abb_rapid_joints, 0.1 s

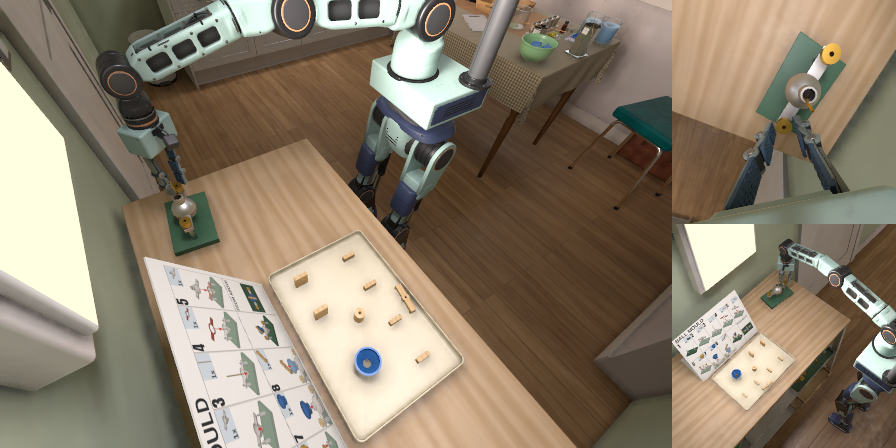R joints 8 78 16 27 -16 75 50, 740 -54 103, 2 0 -100, 77 64 2, 33. Torso joints 455. Base. Camera 698 635 695, -33 -49 -80, -85 53 3
MoveAbsJ [7.9,77.8,15.7,26.9,-15.8,75.1,49.6], vmax, fine, tool0;
g_MoveTo 32.8;
Set_torso [454.6];
Set_base [0.0,0.0,0.0];

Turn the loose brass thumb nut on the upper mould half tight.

MoveAbsJ [8.6,77.8,18.4,27.2,-18.4,75.1,22.1], vmax, fine, tool0;
Set_base [-0.1,0.1,0.0];
